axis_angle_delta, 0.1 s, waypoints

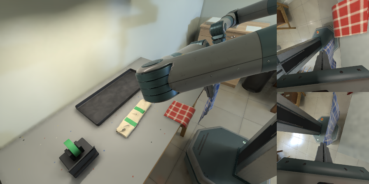R 284 -124 883, -43 14 -89, 90 6 -42, 2. L 284 125 883, -42 -11 -90, 91 -5 -42, 2. Base. Camera 259 740 1378, 47 -57 -67, -79 -61 -5

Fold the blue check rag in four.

right position: 1.7 0.0 -4.0; rotation: 0.70 -0.71 -0.07 2.6; gripper: 0.0
left position: 1.7 0.1 -3.9; rotation: -0.12 -0.99 0.12 2.3; gripper: 0.0
base: 0.0 -0.1 0.0
